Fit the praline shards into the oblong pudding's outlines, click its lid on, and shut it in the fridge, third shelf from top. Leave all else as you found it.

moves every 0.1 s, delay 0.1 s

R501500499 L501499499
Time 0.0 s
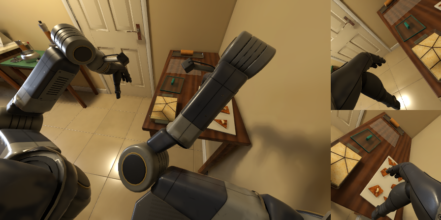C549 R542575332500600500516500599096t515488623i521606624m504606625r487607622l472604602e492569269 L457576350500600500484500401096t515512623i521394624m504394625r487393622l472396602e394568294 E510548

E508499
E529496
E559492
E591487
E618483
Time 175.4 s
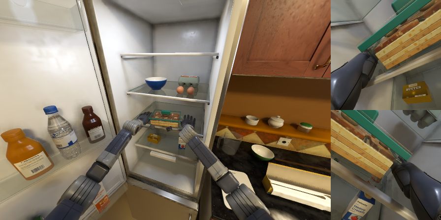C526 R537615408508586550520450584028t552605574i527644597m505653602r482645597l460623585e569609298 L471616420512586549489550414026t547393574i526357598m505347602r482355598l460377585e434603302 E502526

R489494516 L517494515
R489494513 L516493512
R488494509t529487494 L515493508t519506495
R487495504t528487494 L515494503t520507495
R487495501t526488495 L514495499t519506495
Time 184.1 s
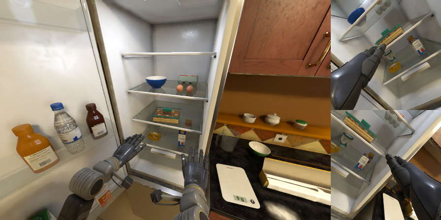C526 R530612324516585550525447581029t556604574i527644597m505653602r482645597l460623585e565639257 L467612346517585550474553419029t556396574i526356597m505347602r482355598l460377585e425639247 E502526

B443513492
B440515492
B439515491
B439515490
B440515491
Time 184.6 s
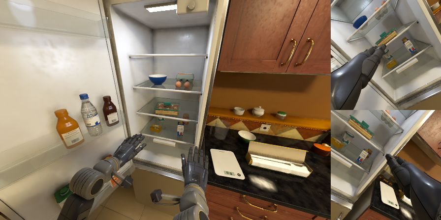C526 R530612325516585551525447581029t556604574i527644597m505653602r482645597l460623585e565639258 L467612347517585550474553419029t556396574i526356597m505347602r482355598l460377585e426639249 E502526

B444514492
B450512492
B458510493
B467508495
B477505497
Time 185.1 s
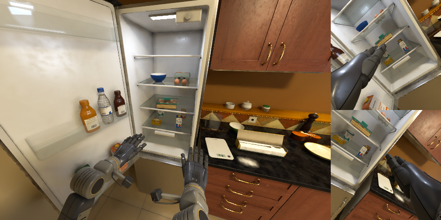C526 R530612326516585551525447581029t556604574i527644597m505653602r482645597l460623585e566640261 L467612348517584551474554420029t556396574i526356597m505347602r482355598l460377585e426639252 E502526

B487503498
hold
hold
hold
hold
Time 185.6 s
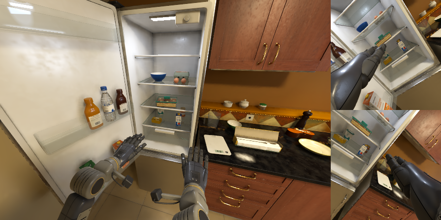C526 R530612325516585551525447581029t556604574i527644597m505653602r482645597l460623585e566639261 L467612347517585550474553419029t556396574i526356597m505347602r482355598l460377585e426639252 E502526

hold
hold
hold
hold
hold
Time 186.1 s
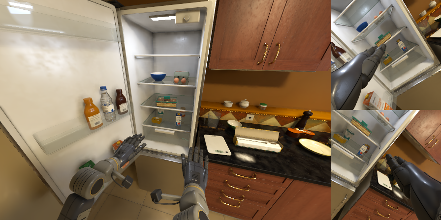C526 R530612325516585551525447581029t556604574i527644597m505653602r482645597l460623585e566639262 L467612347517585550474553419029t556396574i526356597m505347602r482355598l460377585e426639252 E502526

hold
E506500
E522501
E540501
E544501
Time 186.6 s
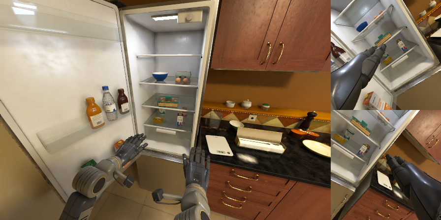C526 R535612324519585550529447580029t556604574i527644597m505653602r482645597l460623585e568639258 L473612349520585549470553421029t556396574i526356597m505347602r482355598l460377585e428639256 E505526

hold
hold
hold
hold
hold
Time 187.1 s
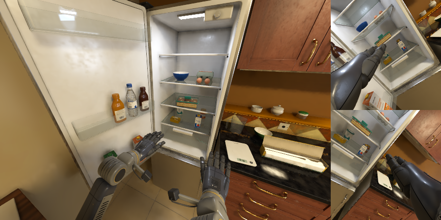C526 R547612319525585547539447575029t556604574i527644597m505653602r482645597l460623585e571639250 L489612352526585546460553425029t556396574i526356597m505347602r482355598l460377585e432638266 E512526

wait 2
R503496498502500500500 L494496497501499500500
R506491497504500500500 L486491495502497500500
R510486496506500501500 L475484492504494500500
R514481495509499501500 L465478490505491500500
R516479494510500501500 L456473488506490499500
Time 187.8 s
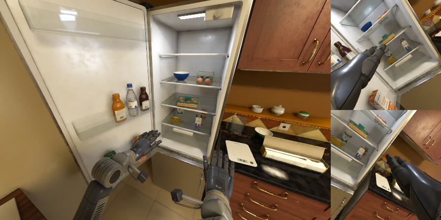C526 R551607318524581553540442571029t556604574i527644597m505653602r482645597l460623585e572641245 L481607350523582552465557425029t556396574i526356597m505347602r482355598l460377585e433639262 E512526

R515480495510500501500 L450469487507488499500
R511484497507500501500 L448468487507487500500e486496496
R507490498505500500500 L448468487507488500500e480493498
R503495499 L447468487507488500500
L447468487507487500500
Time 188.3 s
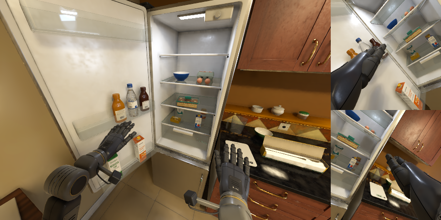C526 R557599318523574564540433563029t556604574i527644597m505653602r482645597l460623585e571642239 L452589344510574566483567428029t556396574i526356597m505347602r482355598l460377585e426637259 E512526

L448468486507487500500
L449468487507488500500
L448468487507488499500e476487495
L448468487508487499500e477486493
L448468487508487500500
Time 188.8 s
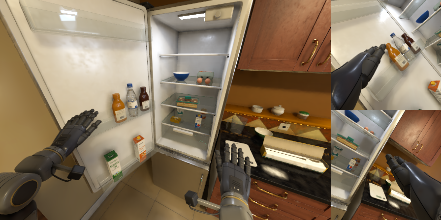C526 R557599318523574564540433563029t556604574i527644597m505653602r482645597l460623585e571642239 L422571337494564576500577436029t556396574i526356597m505347602r482355598l460377585e413631256 E512526

L449468487507487500500e484487503
Re501499500 L449468487507487500500e487488509
L449469488507488500500e486487506
L449472490506489500500e484486501
R501499498 L449477493504491500500e484485499
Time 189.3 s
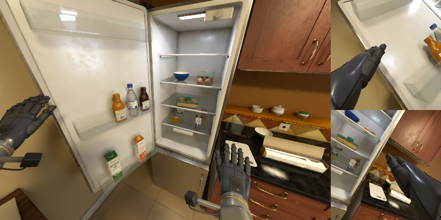C526 R557599318523574564540433563029t556604574i527644597m505653602r482645597l460623585e571642239 L392554331476554581515584448029t556396574i526356597m505347602r482355598l460377585e404623258 E512526

L450488501500496500500e487487506
L450499510495502499500e489486512
L451512521490508499500
L452521527487512500500
L453525527486513500500
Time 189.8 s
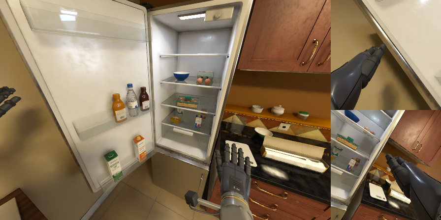C526 R557599318523574564540433563029t556604574i527644597m505653602r482645597l460623585e572642240 L364553337479562576514579440029t556396574i526356597m505347602r482355598l460377585e395612262 E512526

L455525527486513499500
L461523526487512499500
L467520524488511500500
L472518524489509500500
L483516527490508500500
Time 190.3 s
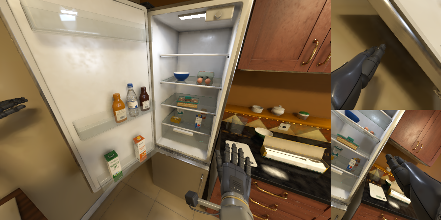C526 R557598317523573564540433563029t556604574i527644597m505653602r482645597l460623585e572642239 L342567351497579561498561421029t556396574i526356597m505347602r482355598l460377585e387591270 E512526

L496513529492506500500
L512507529496503501500
L524502527498501501500
L527500524
L523499519e505507507
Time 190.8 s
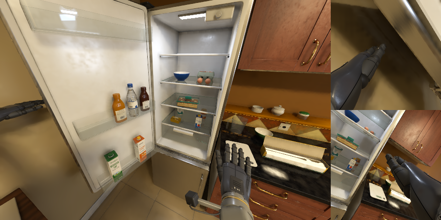C526 R557599317523574564540433563029t556604574i527644597m505653602r482645597l460623585e572642239 L345572367502585553492553415029t555396574i526356597m505347602r482355598l460377585e389586279 E512526

L517499512
L510499506
L505500502
hold
hold
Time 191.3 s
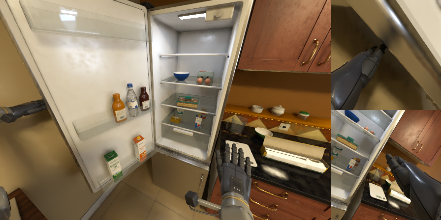C526 R557598317523574564540433563029t556604574i527644597m505653602r482645597l460623585e572642239 L351572372501585553492553415029t555396574i526356597m505347602r482355598l460377585e390587280 E512526

hold
hold
R501500499 L501498498
R502501499
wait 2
L504498497
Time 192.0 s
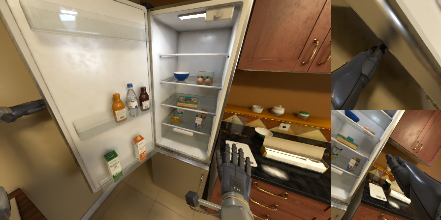C526 R557599317523573564540433563029t556604574i527644597m505653602r482645597l460623585e571642238 L351572372502585553492553415029t555396574i526356597m505347602r482355598l460377585e390587280 E512526

L507498495501501500500
L510499491
L512499486500501500500
L516499482
L520498478500502500500
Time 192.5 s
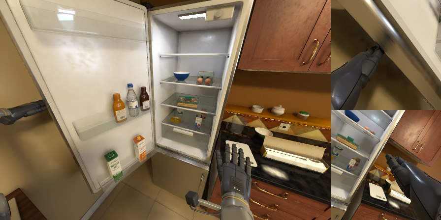C526 R557599317523574564540433563029t556604574i527644597m505653602r482645597l460623585e572642238 L357572367502585553491553416028t553395574i526356597m505347602r482355598l460377585e390593277 E512526

L524498474500504500500t503501500
L528499471501505500500
L532499469501505500500e503520483
L536499466500505500500t503502500
L542499465500506499500t503502500
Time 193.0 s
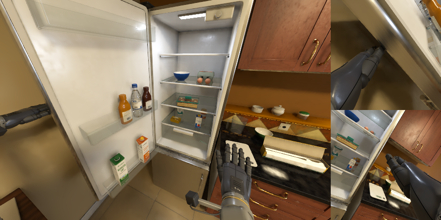C526 R558599317523574564540433563029t556604574i527644597m505653602r482645597l460623585e572642239 L373572352506584553485554417029t554395574i526356597m505347602r482355598l460377585e392604268 E512526

L546499466500506499500
L549499467500506500500t502501500
L552499469500507500500e509516490
L554499472500507500500t502500500e508514491
L555499475501507500500e508512495
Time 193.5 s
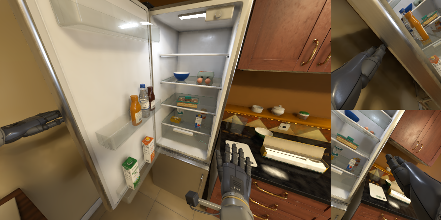C526 R557599318523574564540433563029t556604574i527644597m505653602r482645597l460623585e571642239 L400572335513584553476554419029t554396574i526356597m505347602r482355598l460377585e397614263 E512526

L555499478500507499500
L556499481500506499500t504501500
L558500485500506500500
L559500488500506500500
L560499490501505500500t502501500e502498511
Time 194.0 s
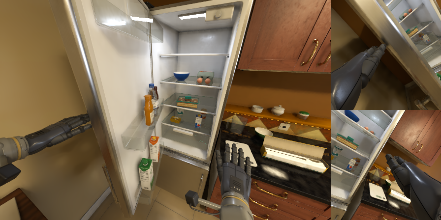C526 R557599318523574564540433563029t556604574i527644597m505653602r482645597l460623585e572642239 L432572326519584551467554423030t556396575i526356597m505347602r482355598l460377585e401618266 E512526

L560499493501505500500e499493515
L559499496500505499500
L559499499500505499500t503501499
L560499503501504499500t503501499
L560500506501504500500
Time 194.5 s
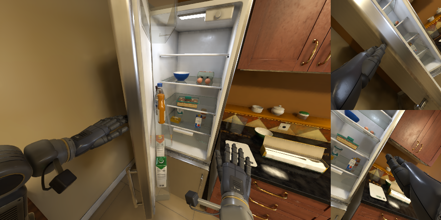C526 R557599318523573564540433563029t556604574i527644597m505653602r482645597l460623585e572642239 L465572326524583550462555426030t556396574i526356597m505347602r482355598l460377585e401610281 E512526

L559499509501505500500
L559499512501505499500t499500500i502500500e521476544
L558499515500505499500t498499501
L557500517501505500500i503500500
L555500520501504500500
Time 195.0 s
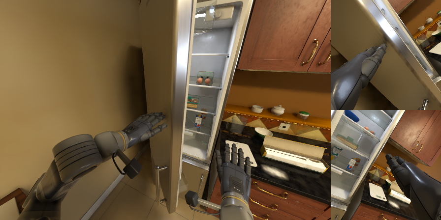C526 R557599318523573564540433563029t556604574i527644597m505653602r482645597l460623585e571642239 L497573334529583548456556430030t557397574i526357597m505347602r482355598l460377585e414597305 E512526

L554500522501504500500
L553499525501503499500e534490522
L551499527501503499500t499500500e533490518
L548500529m500501501e533492515
L546500531i499500500m501500500e532492513
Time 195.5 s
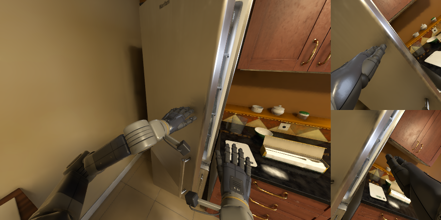C526 R557599317523574564540433563029t556604574i527644597m505653602r482645597l460623585e571642239 L526573349532582547452557433029t555396575i528357597m504347602r482355598l460377585e433591318 E512526

L542500531501501499500m501501501
L538500530501502499500m501500500
L533500529m500499500
L529499527
L525499526500501499500e519493503
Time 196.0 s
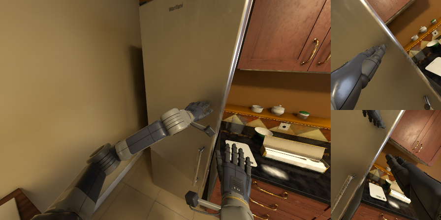C526 R557599317523574564540433563029t556604574i527644597m505653602r482645597l460623585e571642239 L546573366533582547451557434030t555396575i527357597m504346602r482355598l460377585e449587322 E512526

L522499525e516493502
L519499523e516493502
L517500521501501499500m500499499e514495501
L515499519m500500499
L513499517m500501501
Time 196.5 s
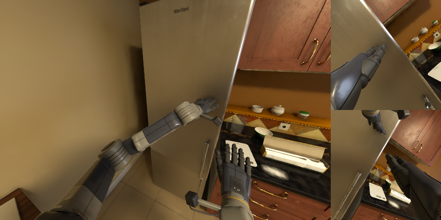C526 R557599317523574564540433563029t556604574i527644597m505653602r482645597l460623585e571642238 L558573379535582546451558435030t555396575i527357597m504346602r482355598l460377585e458583323 E512526

L511499515m500499499
L509499514m501500500
L508499513m500501500
L507500511
L507500510
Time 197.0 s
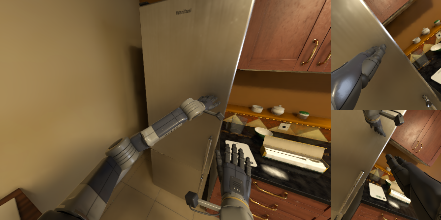C526 R557599317523574564540433563029t556604574i527644597m505653602r482645597l460623585e570642238 L563573387535582546451558435029t555396575i527357597m504347602r482355598l460377585e465580323 E512526

L506499509500501499500m500499500
L505499508
L504499508
L504499507m500500499
L504499506m500499498
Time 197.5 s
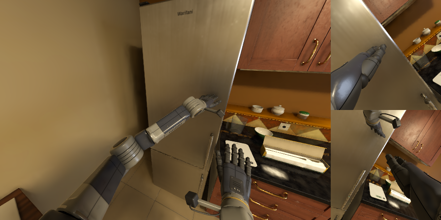C526 R557599317523574564540433563029t556604574i527644597m505653602r482645597l460623585e570642238 L566573393536581546450558436030t555396575i527357597m504346602r482355598l460377585e469578322 E512526

L503499505m500500499
L502499504501500500500
L502499503m500501501
hold
hold
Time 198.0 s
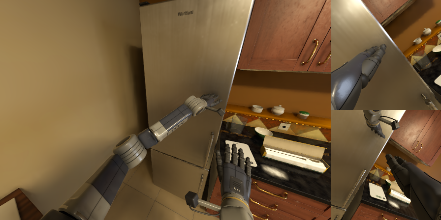C526 R557599317523574564540433563029t556604574i527644597m505653602r482645597l460623585e570642238 L568573395536581546450558436030t555396575i527357597m504347602r482355598l460377585e471577322 E512526

L499499499
hold
hold
hold
hold
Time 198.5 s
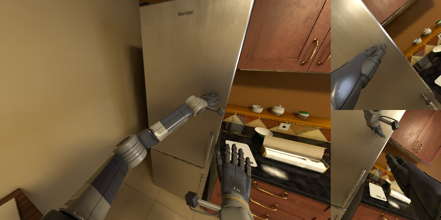C526 R557599317523574564540433563029t556604574i527644597m505653602r482645597l460623585e570642238 L568573396536581546450559436030t555396575i527357597m504347602r482355598l460377585e472577322 E512526

L498500499
L497500499
hold
hold
hold
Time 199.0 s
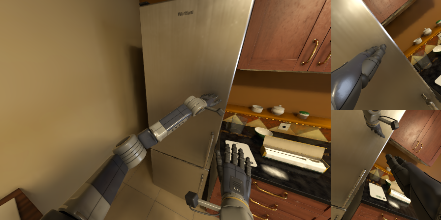C526 R557599317523574564540433563029t556604574i527644597m505653602r482645597l460623585e570642238 L567573396536581546450559436030t555396575i527357597m504347602r482355598l460377585e471577322 E512526

hold
L497500494e495500501
L494501489e491502502
L491502481
L487503474
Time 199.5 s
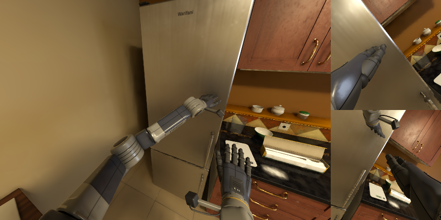C526 R557599317523574564540433563029t556604574i527644597m505653602r482645597l460623585e570642238 L565574391536581547450559436030t555396575i527357597m504347602r482355598l460377585e467579322 E512526

L485504469
L484505467
L484505465e480512499
L484505466
L485504468
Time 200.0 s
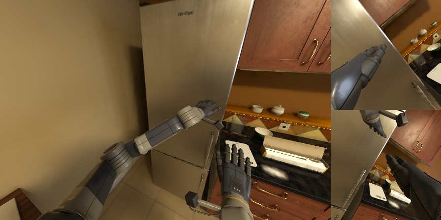C526 R557599317523574564540433563029t556604574i527644597m505653602r482645597l460623585e570642238 L557577374536581547451559436030t555396575i527357597m504347602r482355598l460377585e456587322 E512526

L487504471
L490503479
L494502487
L497500493
hold
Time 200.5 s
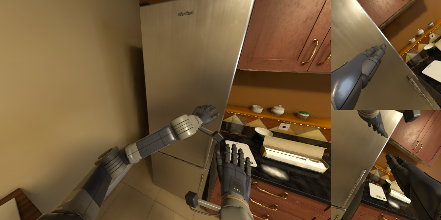C526 R557599317523574564540433563029t556604574i527644597m505653602r482645597l460623585e571642238 L553578364536581547451559436030t555396575i527357597m504347602r482355598l460377585e452591321 E512526

hold
hold
hold
hold
hold
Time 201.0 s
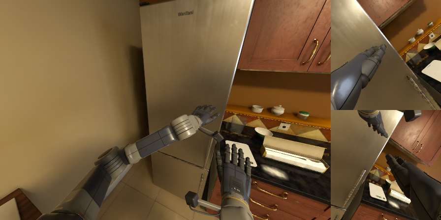C526 R557599317523574564540433563029t556604574i527644597m505653602r482645597l460623585e570642238 L553578364536581546450559436030t555396575i527357597m504347602r482355598l460377585e452591321 E512526

hold
hold
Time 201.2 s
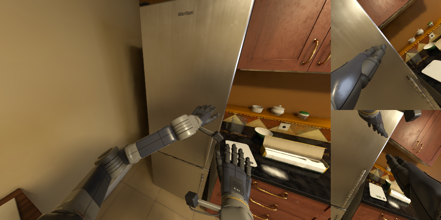C526 R557599317523574564540433563029t556604574i527644597m505653602r482645597l460623585e570642238 L553578364536581546450559436030t555396575i527357597m504347602r482355598l460377585e452591321 E512526

hold
hold
hold
hold
L500500499
done
